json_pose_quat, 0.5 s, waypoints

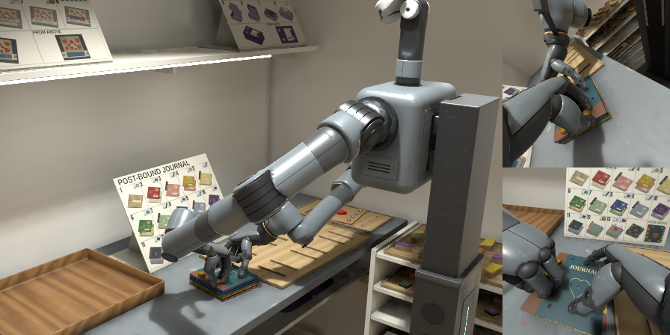R 449 182 46, 9 51 -85, 97 -24 -4, 54, tips 20 -2 124, 28 95 125, 6 44 74, -13 41 65. L 428 270 48, -1 -4 -100, 11 99 -4, 9, tips 19 -35 123, 25 -59 123, 6 -62 123, -13 -41 62. Base. Camera -516 1480 806, 55 -79 -27, -82 -58 3
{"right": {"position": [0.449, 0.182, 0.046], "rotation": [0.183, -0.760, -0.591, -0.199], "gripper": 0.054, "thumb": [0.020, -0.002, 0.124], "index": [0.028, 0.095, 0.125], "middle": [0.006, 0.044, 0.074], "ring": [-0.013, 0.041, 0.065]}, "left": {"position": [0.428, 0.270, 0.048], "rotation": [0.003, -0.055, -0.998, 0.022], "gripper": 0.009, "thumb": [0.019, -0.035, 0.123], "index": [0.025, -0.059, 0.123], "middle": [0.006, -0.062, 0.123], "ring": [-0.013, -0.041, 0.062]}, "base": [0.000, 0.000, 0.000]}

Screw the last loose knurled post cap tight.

{"right": {"position": [0.451, 0.181, 0.038], "rotation": [0.179, -0.761, -0.592, -0.195], "gripper": 0.052, "thumb": [0.016, -0.001, 0.124], "index": [0.027, 0.093, 0.125], "ring": [-0.013, 0.041, 0.066]}, "left": {"position": [0.430, 0.273, 0.042], "rotation": [0.015, -0.381, -0.924, 0.022], "gripper": 0.000, "thumb": [0.017, -0.048, 0.118], "index": [0.024, -0.054, 0.122], "middle": [0.006, -0.056, 0.121], "ring": [-0.013, -0.041, 0.058]}}
